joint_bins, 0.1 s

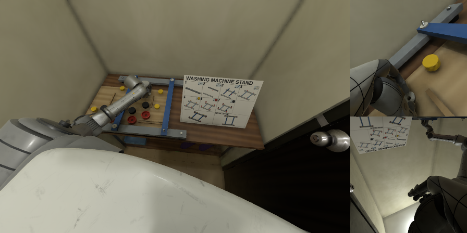R joints -58 13 -19 94 -10 101 -120, 80 -290 192, 44 -35 82, 52 85 9, 104, tips 9 -10 133, 25 112 135, 7 113 135, -11 113 131. L joints 12 40 -20 88 24 -54 29, 630 451 12, 1 1 -100, -99 -11 -1, 8, tips 17 -35 122, 18 -70 123, 7 -47 76, -11 -43 67. Torso joints 854. Base. Camera 114 27 718, 49 20 -85, 38 -93 0

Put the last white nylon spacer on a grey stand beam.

128 128 128 128 128 128 128 255 128 128 128 128 128 128 128 128 128 128 128 128 128 129 128 130 128 126 129 0 128 128 128 128 128 128 128 128 128 128 128 128 128 128 128 128
